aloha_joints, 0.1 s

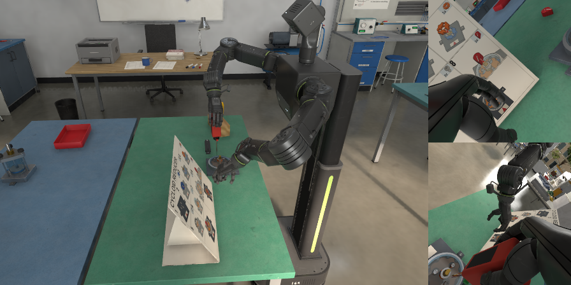R joints 102 41 -109 118 109 -42 -31, 407 -32 252, 5 0 -100, -11 99 -1, 36, tips 13 9 105, 17 58 106, 3 58 105, -11 58 102, -23 54 92. L joints 83 59 -127 132 13 -58 94, 397 185 89, 0 0 -100, -98 19 0, 42, tips 12 -12 104, 20 -67 105, 5 -67 105, -8 -34 55, -18 -33 50. Torso joints 795. Base. Camera 520 1141 854, -7 -86 -51, -100 8 0
[1.446, 1.026, -2.209, 2.298, 0.231, -1.005, 1.642, 0.52, 0.012, -0.012, 0.104, 0.020, -0.067, 0.105, 0.005, -0.067, 0.105, -0.008, -0.034, 0.055, -0.018, -0.033, 0.050, 1.784, 0.722, -1.900, 2.057, 1.901, -0.733, -0.545, 0.45, 0.013, 0.009, 0.105, 0.017, 0.058, 0.106, 0.003, 0.058, 0.105, -0.011, 0.058, 0.102, -0.023, 0.054, 0.092, 0.795, 0.000, 0.000, 0.000]

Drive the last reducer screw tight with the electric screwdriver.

[1.446, 1.027, -2.209, 2.298, 0.230, -1.005, 1.642, 0.52, 0.012, -0.012, 0.104, 0.020, -0.067, 0.105, 0.005, -0.066, 0.105, -0.008, -0.034, 0.055, -0.017, -0.033, 0.050, 1.868, 0.688, -1.986, 2.142, 1.657, -0.615, -0.112, 0.26, 0.012, 0.044, 0.095, 0.017, 0.039, 0.099, 0.003, 0.048, 0.101, -0.010, 0.052, 0.100, -0.023, 0.054, 0.092, 0.795, 0.000, 0.000, 0.000]
